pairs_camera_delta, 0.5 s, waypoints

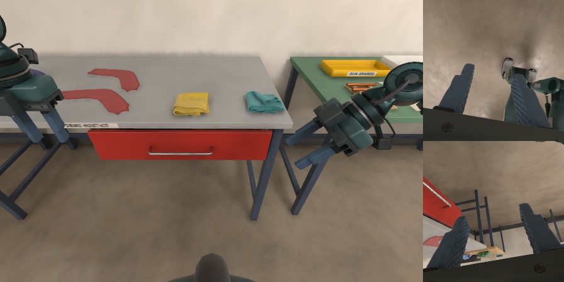R 185 23 440, -67 55 49, -1 66 -75, 60. L -336 -12 419, 0 75 66, 100 0 0, 45. Base. Head 0 41. Camera 636, 0 -75 -66

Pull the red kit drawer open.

R: position x=+0 y=+0 z=+1 rotation rx=-0.1 ry=+0.0 rz=+0.0 | L: position x=+79 y=+33 z=+72 rotation rx=+14.7 ry=+16.7 rz=+25.3 grip=-7 | base forward=+0 left=+0 turn_left=+0.0
